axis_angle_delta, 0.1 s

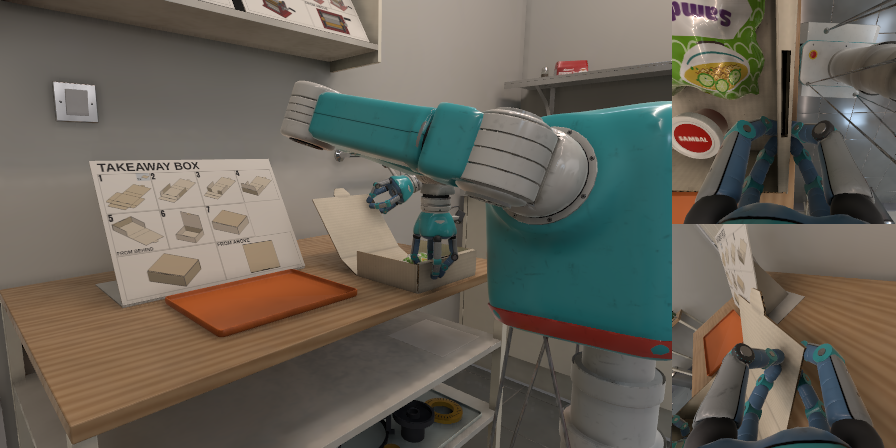R 644 -72 141, 35 84 -41, 8 -46 -88, 7, tips 0 -9 118, 12 0 120, 0 12 120, -13 0 120. L 327 51 36, 1 0 -100, -68 -74 0, 12, tips 0 12 122, 13 0 122, 0 -13 123, -12 0 122. Base. Camera -218 758 275, 76 -63 -16, -64 -77 0

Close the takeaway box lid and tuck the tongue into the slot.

right position: -0.9 0.0 1.9; rotation: -0.22 -0.79 0.57 13.3; gripper: 0.0; thumb: 0.0 0.3 -0.1; index: -1.2 0.0 -0.7; middle: 0.1 -1.2 -0.8; ring: 1.0 0.0 -0.5
left position: 2.1 0.2 0.0; rotation: 0.01 -0.18 0.98 0.4; gripper: 0.0; thumb: 0.0 -1.2 -0.7; index: -1.7 0.1 -1.0; middle: 0.1 1.7 -0.9; ring: 1.7 0.1 -1.0
